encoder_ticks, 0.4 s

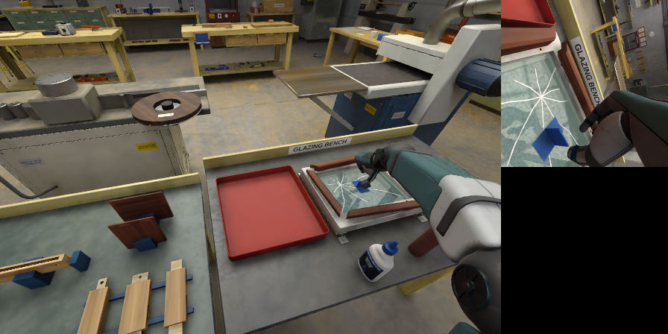R joints -41 36 76 23 -42, 606 458 114, 45 -14 -88, 29 96 -1, 15, tips 15 26 124, 15 68 125, 6 44 75. Torso joints 485. Base. Head 59 43. Camera -17 244 622, 38 62 -68, 85 -52 0
1583,2454,2911,2315,1570,15,15,26,124,15,68,125,6,44,75,485,0,0,2048,2715,2537

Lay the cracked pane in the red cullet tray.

1582,2459,2922,2298,1572,8,15,31,124,15,63,125,6,44,75,485,0,0,2048,2715,2537
